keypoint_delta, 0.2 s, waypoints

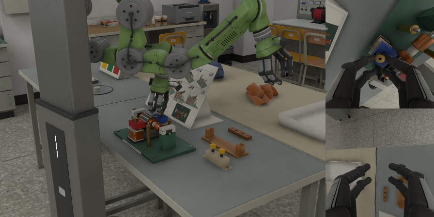R 399 367 1309, 43 90 -8, -78 32 -54, 41, tips 19 -29 147, 18 29 147, -18 29 147, -18 -29 147. L -35 571 1560, -15 99 6, -36 0 -93, 18, tips 19 18 147, 18 -17 146, -18 -13 146, -18 13 146. Base. Camera 1488, -1 34 94, 100 2 0

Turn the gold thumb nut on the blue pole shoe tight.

R500500500497502498504499503t500501500i500500500m500500500r500500500 L500500499507499534507499491t500483494i500523491m500517492r500483492 B500500500
